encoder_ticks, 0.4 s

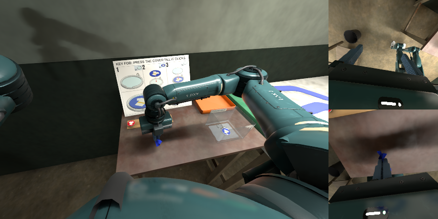R joints 86 34 -92 120 -95 86 -92, 361 -86 67, 0 2 -100, -5 -100 -2, 2. L joints 101 -11 64 98 74 115 87, 353 456 301, 0 0 -100, 0 -100 0, 110. Torso joints 383. Base. Head -20 43. Camera 107 -28 467, 69 -25 -68, -34 -94 0
3026,2439,997,3408,963,3030,1001,2,3200,1919,2781,3168,2884,3358,3034,110,383,0,0,2048,1820,2536

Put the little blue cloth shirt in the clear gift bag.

3063,2671,1058,3505,1049,3052,881,5,3200,1919,2782,3168,2885,3357,3034,110,383,0,0,2048,1821,2536
